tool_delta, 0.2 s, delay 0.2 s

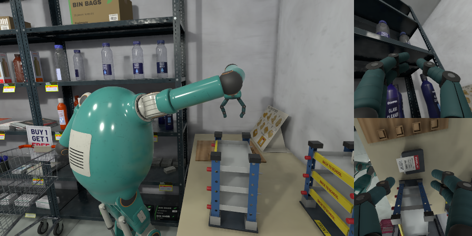R 299 219 1049, 5 100 -2, 97 -5 -25, 68, tips 0 -43 145, 12 42 147, -12 42 147. L -329 219 1345, 50 -83 24, 74 26 -62, 13, tips 0 15 145, 12 -15 146, -12 -15 146. Base. Camera 539, -1 21 98, 100 3 0

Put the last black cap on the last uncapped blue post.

R507499501500500500501t500500500i500500500m500500500 L500500500500500500500t500499500i500500500m500500500
